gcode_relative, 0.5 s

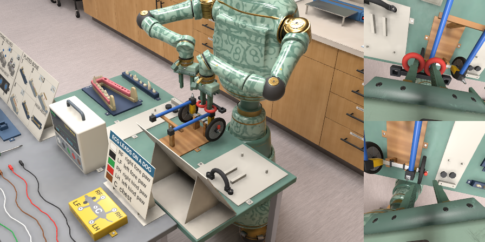R 306 -147 199, 0 1 -100, 34 -94 -1, 42. L 385 49 216, 0 0 -100, -12 -99 0, 30. Base. Camera 1557 1097 1202, -58 -59 -56, -71 71 -2

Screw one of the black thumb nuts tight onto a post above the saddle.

T1 G91 G1 X-9.3 Y-56.2 Z-71.8 A-0.1 B0.0 C45.5 S42.3
T2 G91 G1 X-26.7 Y-79.9 Z-12.2 A0.0 B0.3 C0.0 S1.2
